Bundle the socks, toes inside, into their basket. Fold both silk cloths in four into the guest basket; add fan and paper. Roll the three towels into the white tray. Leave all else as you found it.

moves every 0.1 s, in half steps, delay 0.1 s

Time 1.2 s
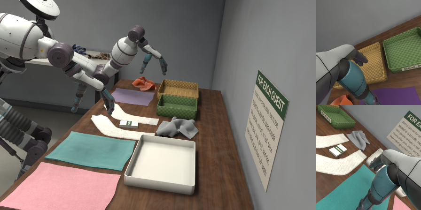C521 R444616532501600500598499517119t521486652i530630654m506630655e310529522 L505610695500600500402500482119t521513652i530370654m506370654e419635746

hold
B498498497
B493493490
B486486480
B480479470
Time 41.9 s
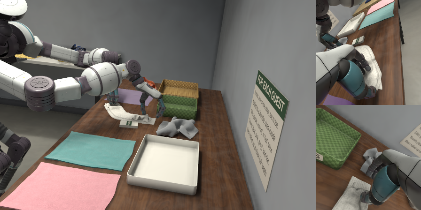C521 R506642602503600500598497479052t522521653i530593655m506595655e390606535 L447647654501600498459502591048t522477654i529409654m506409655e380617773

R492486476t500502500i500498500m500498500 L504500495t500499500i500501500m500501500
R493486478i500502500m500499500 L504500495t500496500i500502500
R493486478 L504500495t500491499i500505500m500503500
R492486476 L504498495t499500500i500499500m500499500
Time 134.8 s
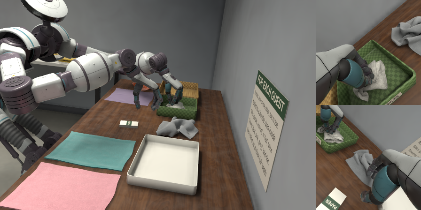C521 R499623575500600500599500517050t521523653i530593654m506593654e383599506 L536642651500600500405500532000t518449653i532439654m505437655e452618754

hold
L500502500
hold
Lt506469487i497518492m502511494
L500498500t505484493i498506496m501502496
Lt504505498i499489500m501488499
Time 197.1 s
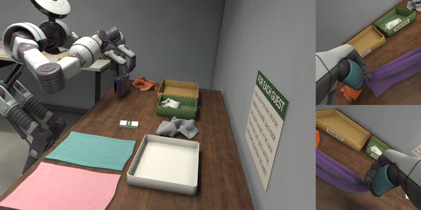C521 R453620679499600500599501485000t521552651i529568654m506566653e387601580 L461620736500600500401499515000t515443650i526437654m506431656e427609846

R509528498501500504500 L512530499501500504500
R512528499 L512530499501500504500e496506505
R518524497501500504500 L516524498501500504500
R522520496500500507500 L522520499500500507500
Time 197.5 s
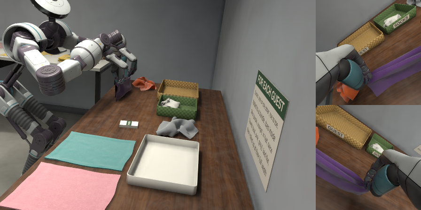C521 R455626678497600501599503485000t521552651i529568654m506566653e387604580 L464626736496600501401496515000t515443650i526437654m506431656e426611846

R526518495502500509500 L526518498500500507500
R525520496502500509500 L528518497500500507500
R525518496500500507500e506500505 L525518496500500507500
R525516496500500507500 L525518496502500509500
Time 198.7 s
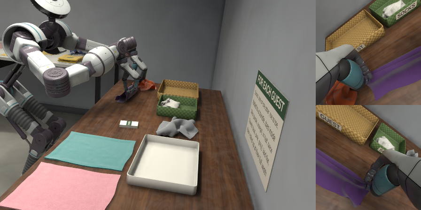C521 R470637676478598503596522485000t521552651i529568654m506567653e392608586 L479637733479598503404478515000t515443650i526437654m506431656e430615839

R523514497500500507500 L522514496502500509500
R523514497500500507500 L523514497502500509500
R524516495500500507500 L525514496502500506500
R524516495500500507500e510498507 L523516497502500506500
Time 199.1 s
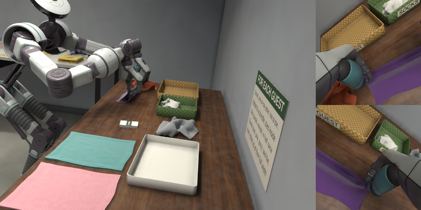C521 R475640675473596504595527485000t521552651i529568654m506567653e395609589 L484640733473596505405472515000t515443650i526437654m506431656e432616836

R523514497502500509500 L523514497500500507500e509496488
R523514497502500509500 L523514497500500507500
R523514497502500506500 L523514497500500507500
R524516495502500506500 L523516497502500509500
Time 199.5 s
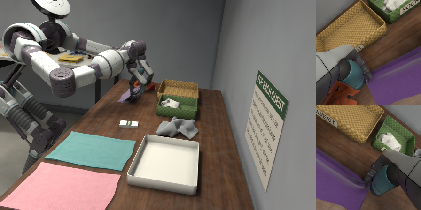C521 R479643675468594505593533486000t521552651i529568654m506567653e397608591 L488643732468595505406468515000t515443650i526437654m506430656e433615834

R524514495500500507500 L525514496502500509500
R525514496500500507500 L525514496500500507500
R523512497500500507500 L523514497502500506500
R522512496500500507500 L523512497501498504500
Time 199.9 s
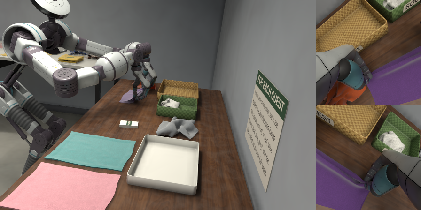C521 R484646674462592506591538486000t521552651i529568654m506567653e401610594 L493646731462592506409461514000t515443650i526437654m506430656e435616829

R522510496501500504500 L522510496501500504500
R522512496501500504500 L523512497502500506500
R522512496501500504500 L523512497502500506500
R522512496500500507500 L522512496501500504500
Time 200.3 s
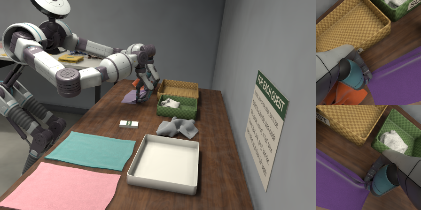C521 R488648673458591507590542486000t521552651i529568654m506567653e403610597 L497648731458590507411457514000t515443650i526437654m506430656e437616824

R514508499 L513508497500500503500
hold
hold
Lt510478490
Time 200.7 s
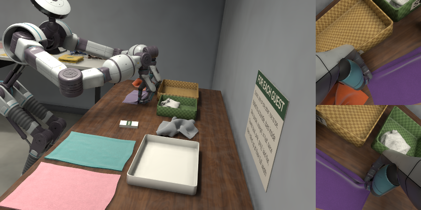C521 R490649673456590507589544486000t521552651i529568654m506567653e405610599 L499649730456590507411456514000t515443650i526437653m506430656e438616823

hold
hold
Rt504521491i500484493m501495497 L500498500t509481492i502516493m500513493
R500498500t502507497i501495497m500502499 Lt508496498i502504497m500504496
Rt501491501i501507500m500510501 L500498500t507513502i503488501m500494497
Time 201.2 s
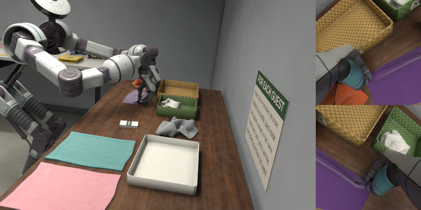C521 R490649673457590507589544486000t521552651i529568654m506567653e404610599 L499649730457590507411456514000t514444650i526437653m505430656e438616823

Rt500485502i501511501m500512502 Lt506519503i503485501m501490498
Rt500482503i500511501m500511502 Lt507523504m500491499
Rt500489502i500507501m500505501 Lt502513503i501492501m500494501
Rt500496501i500502500 Lt501504501m500499500
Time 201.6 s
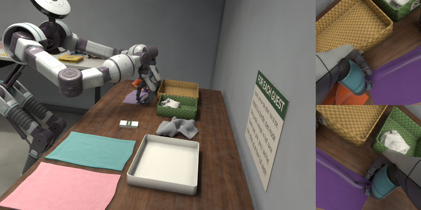C521 R490649673457590507589544486023t521536653i530580654m506580654e404610599 L499649730457590507411456514023t522464653i529422654m506420654e438616823

hold
Rt500501500i500499500
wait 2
R503496498t500497500i500504500m500503500 L504496502t500503500i500496500m500497500
R508492497t500493500i500507500m500507500 L508492501t500506500i500493500m500493500
R509490496t500490500i500510500m500510500 L510490500t500510500i500490500m500489501
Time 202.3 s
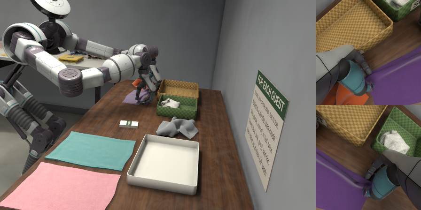C521 R490648673457590507589544486026t521535653i530581654m506581654e405610599 L499649730457590507411456514025t522465653i529419655m506420654e438616823

R508490497t500489500i500511500m500511500 L508490501t500511500i500489500m500486500
R508490497t500490500i500510500m500509500 L508490501t500510500i500490500m500485500
R508490497m500506500 L508490501m500488500
R509490496 L510490500m500492500
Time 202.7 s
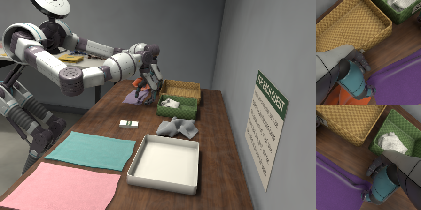C521 R492646672456590507589544486052t521522653i530595654m506594654e406609600 L501646731457590507411456514054t521478653i530406655m506402654e439614822

R508490497500498497500 L508488501499502498500
R496484498501490492500e491488484 L503482500497510492500m500499500
R484478499501482484500 L494476499493518485500m500501500
R478470497500478480500 L489472499493522480500m500502500
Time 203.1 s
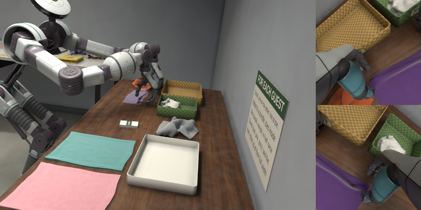C521 R492643671461592504592539492054t521521653i530595654m506595655e404607597 L502643731462592508410461521057t521479653i530405655m506399654e438613824

R476472498501476479500 L488472501493524480500m500504500e487492535
R478474497503476480500 L490474500493524480500m500505500
R479476499503476480500 L493474500493524480500
R479476499503476480500 L492476499491524482500
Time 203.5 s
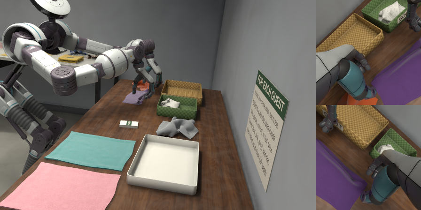C521 R488638671475597499597525509054t521521653i530595654m506595655e397607590 L501638730477597508411475538055t521479653i530405655m506404654e435612831

R478476497503476480500 L491474502491524482500
R478476497503476480500 L490474500491524482500
R478478497501478482500 L490476500494522482500
R486486498501486489500 L494486499496514488500
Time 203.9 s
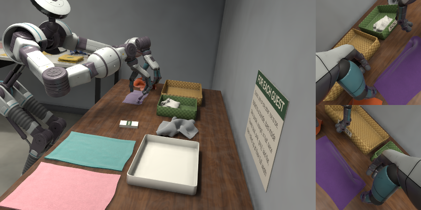C521 R485633670488599497596512523054t521521653i530595654m506595655e392607585 L500633730489599506415488552054t521479653i530405655m506404654e433613836

R496494501502494496500 L498494501498506497500
L501502502
hold
hold
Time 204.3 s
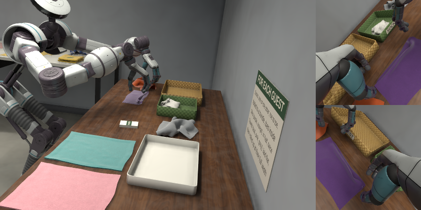C521 R484632670492600498596509528054t521521653i530595654m506595655e389607583 L499632730493600505417491556054t521479653i530405655m506404654e431613838

hold
hold
L500498500
hold
hold
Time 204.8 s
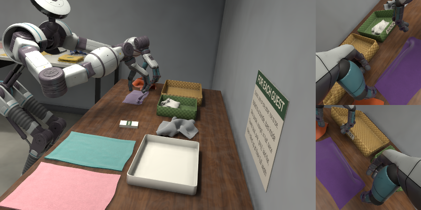C521 R484632670492600498596509528054t521521653i530595654m506595655e389607583 L499632730493600505417491555054t521479653i530405655m506404654e431613838

hold
R499500498 L497500500 B500501500
R496500498 L494500499 B502502500
R490500497 L492500499 B504502500
R488500497 L488502497 B506503500
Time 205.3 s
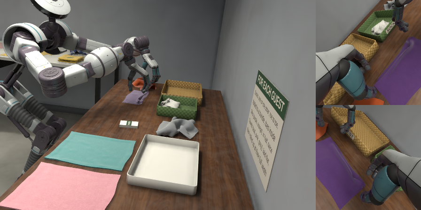C521 R483632670492600498596509527054t521521653i530595654m506595655e389607582 L499631731493600505417491555054t521479653i530405655m506404654e432613839

R484502495 L484502495 B508504499
R480500493 L478500494 B510505499
R475500494 L475500494 B512506499
R472500493 L472502493 B513507499
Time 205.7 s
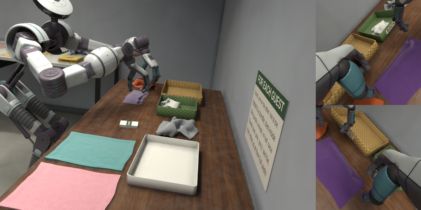C521 R483632670492600498596508527054t521521653i530595654m506595655e389607581 L499632731493600505417491556054t521479653i530405655m506404654e436614840

R472500493e479492483 L471502492e496496505 B514507499
R471500492500498500500 L468502492 B515507499
R470500490 L468500492 B515507499
R470502490 L468500492500498500500 B515508499
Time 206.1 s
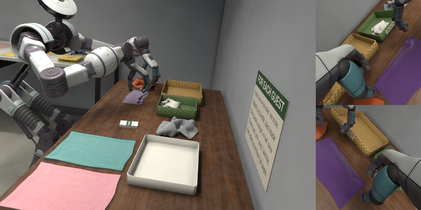C521 R483632670492600497596508528054t521521653i530595654m506595655e390606580 L499632730493600505418491556054t521479653i530405655m506404654e441614843

R472500493 L471500492 B514507499
R472498493 L472500493 B513507499
R475500494 L475500494 B512506499
R477500493 L478498494 B511506500
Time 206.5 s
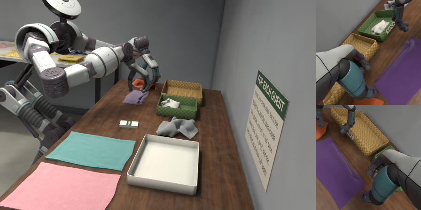C521 R483632670492600498596508527054t521521653i530595654m506595655e392606579 L499632730493600505417492555054t521479653i530405655m506404654e447614845

R484500495 L482498496 B509504500
R488500497 L485500497 B507503500
R490500497 L490500497 B505502499
R493500498
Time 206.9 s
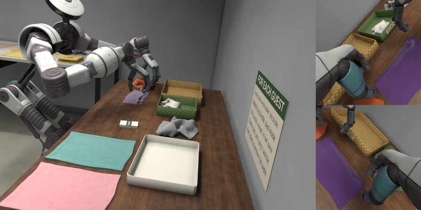C521 R484632670492600498596508527054t521521653i530595654m506595655e392606578 L499632731493600505417492555054t521479653i530405655m506404654e450615846

hold
L497498500
hold
L500500500
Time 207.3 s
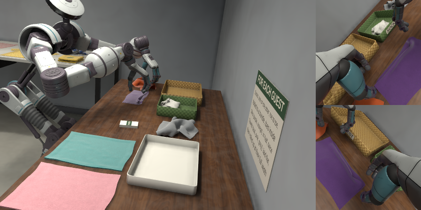C521 R484632670492600498596508527054t521521653i530595654m506595655e392606578 L499632730493600505417491555054t521479653i530405655m506404654e451615846

R500500500
hold
hold
R493500508502486499500t500502500i500498500m500498500 L499500496499514498500t500498500i500502500m500502500
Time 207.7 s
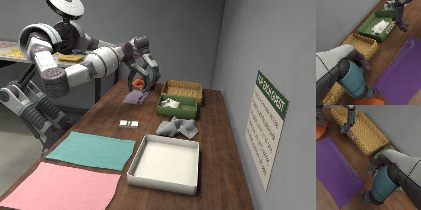C521 R484632670492600498596509527054t521521653i530595654m506595655e392606578 L499632730493600505417491555054t521479653i530405655m506404654e451615846

R487502515502474499500 L497502490499526498500t500497500m500501500
R482504519502466499500 L496504488497534500500t501490499i500507499m500503500
R485504519502466499500 L496502488497534500500t500499500i500501500m500501500
R485504519502466499500 L497502490497534500500
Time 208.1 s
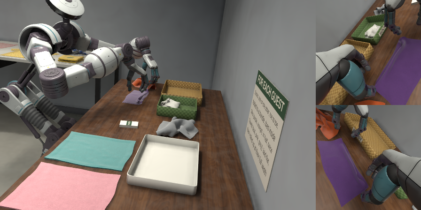C521 R481632673494600497589507544051t521523653i530594654m506593654e391606578 L498632728495600505429493570046t522474653i529409654m506406654e450615846

R485502519502466499500 L496504488497534500500
R483502518504466499500 L497504490497534500500
R483502518504466499500 L497504490497532500500
R483502518502468499500 L496502488497532500500t500501500
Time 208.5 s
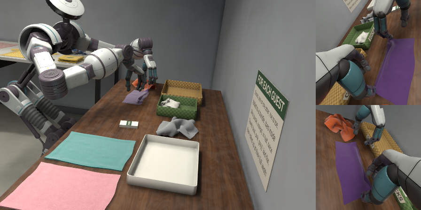C521 R477633677496600497574505567051t521523653i530594654m506593654e390608578 L498633726497600505450494586049t522476653i529407655m506407654e450617846

R483502521502466499500e504500502 L496502488497534500500
R483504521503466500500 L496502488497534500500
R485504519503466500500 L497502490497534500500e506500491
R485502519502466499500 L496504488497534500500e506500491
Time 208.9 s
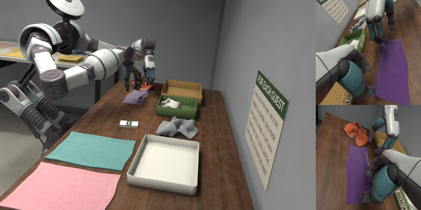C521 R474634681498600497556504583050t521523653i530594654m506593654e391609578 L497633723499600504472496596050t521477653i529407655m506407654e451618843

R485502519502466499500 L497502490497532500500
R482504519502468499500 L496504488497532500500
R485504519503468500500 L496502488497532500500
R490506523503474500500 L494506482497528500500
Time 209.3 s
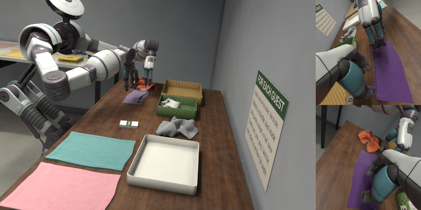C521 R471634685500600498535502594050t521523653i530594654m506593654e394611580 L496634721500600502495498600050t521477653i529407655m506407654e452619840

R496508528501480502500 L493508478500520500500
R499512531500484500500 L492512473500516500500
R500510533500484500500 L491510472500516500500
R499510531502484499500 L491512472498516501500
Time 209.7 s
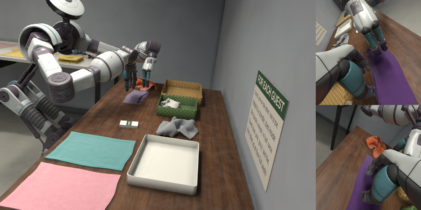C521 R470636691500600499523501597050t521523653i530594654m506593654e399613584 L495636716500600501508499600050t521477653i529407655m506407654e455620835

R499510531502484499500 L491510472498514501500
R499510526 L492508476500510500500
R503506523501496502500 L494506479
R503504520 L497506480
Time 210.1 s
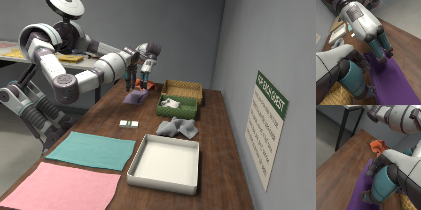C521 R470638697500600499515501599050t521523653i530594654m506593654e403615588 L493638711500600501516499599050t521477653i529407655m506407654e456621830

R503506520500500500500e514498509 L498506481
R505506519 L497506482
R505506519 L495506481
R503506520 L497506480e504498489
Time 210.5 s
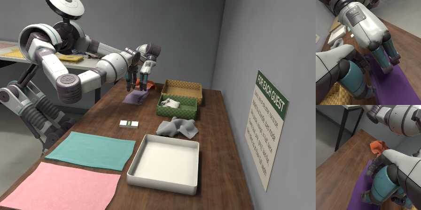C521 R471639701500600499515501599050t521523653i530594654m506593654e406616590 L492639707500600501516499599050t521477653i529407655m506407654e457622827

R502506519 L497506480
R503504518 L497504480
R503506518 L495506481
R503504513
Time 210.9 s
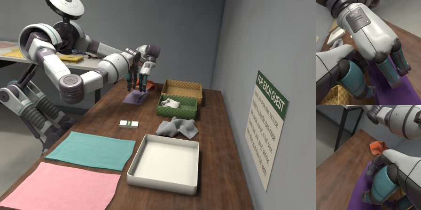C521 R472640705500600499515501599050t521523653i530594654m506593654e408616592 L492640703500600501516499599050t521477653i529407655m506407654e458622824

L499502496
hold
hold
hold
hold
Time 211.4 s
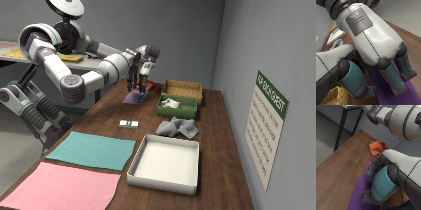C521 R472640706500600499515501599050t521523653i530594654m506593654e408617592 L492640702500600501516499599050t521477653i529407655m506407654e458622824

R502500499
R500500497
L502502499
hold
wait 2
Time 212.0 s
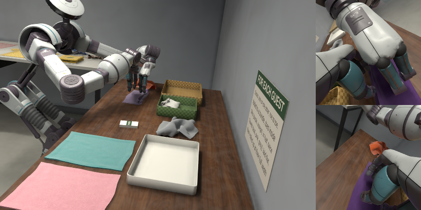C521 R472640705500600499515501599050t521523653i530594654m506593654e408617592 L492640702500600501516499599050t521477653i529407655m506407654e458623824

R500506500 L497504500
R500512500 L497512500
R500518500 L497516500
R500516500 L498516501
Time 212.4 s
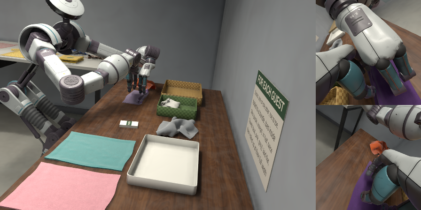C521 R472642705500600499515501599050t521523653i530594654m506593654e408617592 L491642702500600501516499599050t521477653i529407655m506407654e458623824

R497516500 L497516500
R497514500 L497516500
R497516500 L497516500
R499516498 L500516500
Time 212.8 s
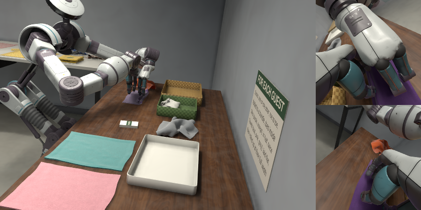C521 R472645705500600499515501599050t521523653i530594654m506593654e407619592 L491645702500600501516499599050t521477653i529407655m506407654e457625824

R499518498 L500516500
R500514500 L499514498
R500508500 L497508500
hold
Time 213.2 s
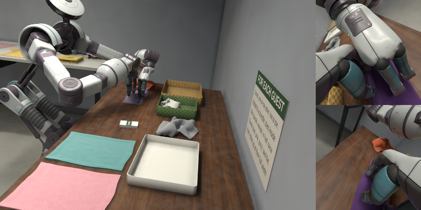C521 R471648705500600499515501599050t521523653i530594654m506593654e406621592 L491648702500600501516499599050t521477653i529407655m506407654e456627825

R500500500
hold
R500502500 L500502500
R500506500 L500506500
R500510500 L500512500
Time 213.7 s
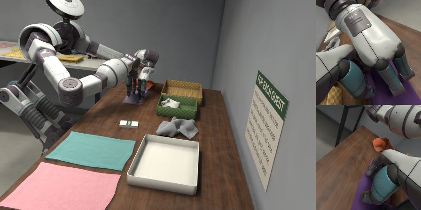C521 R471649705500600499515501599050t521523653i530594654m506593654e406621592 L491649702500600501516499599050t521477653i529407655m506407654e456627825

R500512500 L500516500
R500514500 L500518500
hold
hold
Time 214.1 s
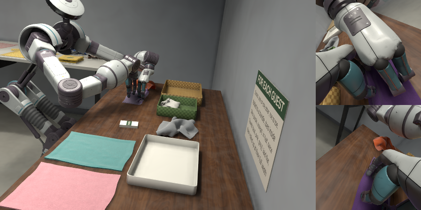C521 R471651705500600500515500599050t521523653i530593654m506593654e405622592 L491651702500600501516499599050t521477653i529407655m506407654e456628825

hold
R500506500 L500504500
L500506500
Li501499500
Ri499500501
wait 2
Rt500502500i500498500m500499500 Lt500498500i500501500m500501500
Rt500505500i500495500m500495500 Lt500495500i500505500m500505500
Ri500493500
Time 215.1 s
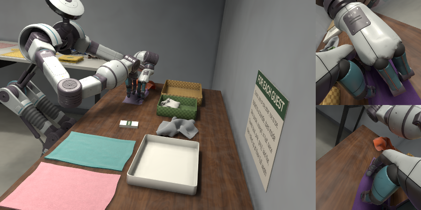C521 R471651705500600500515500599048t521524653i529592655m506592654e405622592 L490651702500600501516499599048t521476653i530408655m506408654e456628825

Rt500505500m500495500 Lt500495500i500505500m500505500
Rt500505500i500493500m500495500 Lt500496500i500505500m500505500
R500508497t500505500i501493500m500495500 Lt500496500i500505500m500505500
Rt500505500i501493500m500495500 Lt500495500i500505500m500505500
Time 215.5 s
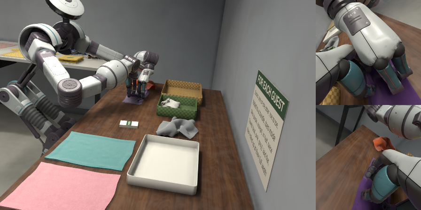C521 R471650706500600500515500599035t521529654i529585655m506585654e405622592 L490651702500600501516499599038t521473653i530414655m506415654e456628825

Rt500505500i500492499m500495500 Li500505500m500505500
Rt500505500i500492499m500495500 Lt501495500i500505500m500505500
Rt500505500i500493500m500495500 Lt501495500i500505500m500505500
Rt500506500i500495500m500495500 Lt501494500i500505500m500505500
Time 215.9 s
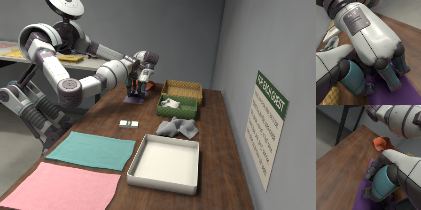C521 R471651705500600499516501599024t521534654i530576655m506579654e405622592 L490651702500600501516499599028t521469654i530419655m506421654e456628825

Rt500506500i500495500m500495500 Lt500494500i500505500m500505500
Rt500506500i500494500m500495500 Lt500494500i500506500m500505500
Rt500507500i500494500m500495500 Lt500494500i500506500m500505500
Rt500507499i500494500m500495500 Lt500493500i500506500m500505500
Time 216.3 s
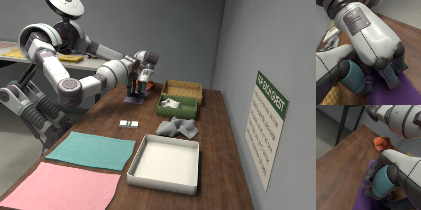C521 R471651705500600499516501599013t521539654i530571655m506574655e405622592 L490651702500600501516499599018t521464654i530425655m506426654e456628825

Rt500507500i500494500m500495500 Lt500493500i500506500m500505500
Rt501507500i500494500m500495500 Lt500493500i500506500m500505500
Rt500506500i500493499m500495500 Lt500497499i500507499m500505500
Rt500508499m500495500 Li500507499m500506500
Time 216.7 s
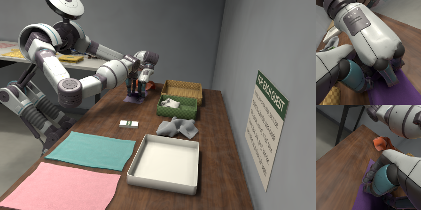C521 R471650705500600500516500599001t521545654i530565656m506568655e405622592 L490651702500600501516499599007t521459654i530432655m506431655e456628825

Rt500504499i500496499m500494500 Li500507499m500506499
Rm500493499 L503508500i500506499m500506499
Rt501511497i499492497m500497498 Lt501495499i499502499m500501499
Rt502517495i499489496m500497497 Lt501489498i499505498m500502499
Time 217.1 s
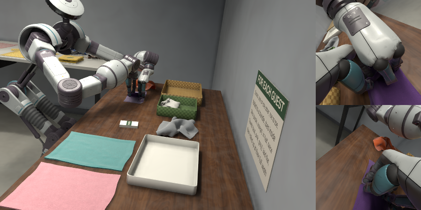C521 R471650705501600500515500599000t520544655i530564655m505564656e405622592 L490651702500600501516499599004t521460654i530436655m506436655e456628825

Rt503522493i499487495m501496496 Lt502484496i499508497m500503498
Rm501495497 Lt502483495i499510496m500505498
Lt502484495i499511496
hold
